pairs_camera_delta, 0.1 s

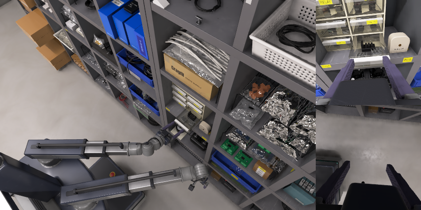R 236 442 1355, 10 49 86, 71 57 -40, 80. L 113 129 1370, 70 -43 58, 70 58 -41, 62. Camera 2165, -10 -49 -86

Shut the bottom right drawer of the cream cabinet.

R: position x=+1 y=+0 z=+1 | L: position x=+0 y=+13 z=+17 rotation rx=-3.9 ry=-3.5 rz=+2.4
